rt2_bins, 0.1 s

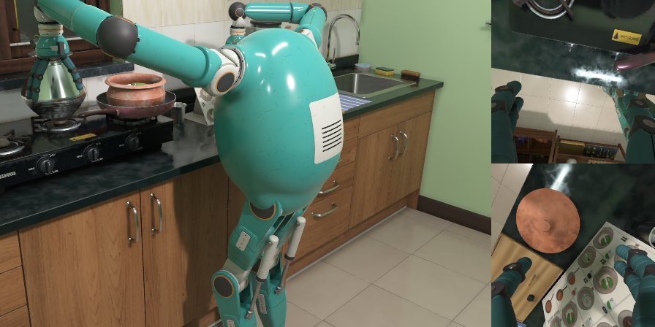R 366 -324 216, 0 0 -100, 85 52 0, 109, tips 0 -64 146, 12 62 146, -12 63 147. L 353 509 299, 1 0 -100, 0 -100 0, 126, tips 0 75 145, 12 -74 147, -12 -74 147. Base. Camera -912 1399 661, 54 -76 -36, -81 -59 3

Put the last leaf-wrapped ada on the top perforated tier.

0 120 107 123 128 128 137 36 128 128 128 128 128 128 128 128 128 128 128 128 128 128 128 0 128 128 128 128 128 128 128 128 128 128 128 128
